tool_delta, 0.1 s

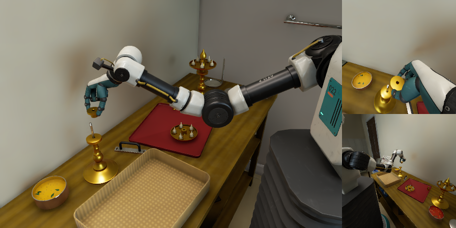R -273 459 753, -25 91 -32, -79 0 61, 24, tips 15 20 124, 16 73 125, 6 45 62, -10 43 56, -22 42 51. Base. Camera 728, -1 54 84, 100 2 0

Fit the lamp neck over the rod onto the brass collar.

R516495513500500500485t501518496i502483496m500500500r500500500l501499500 B500500500
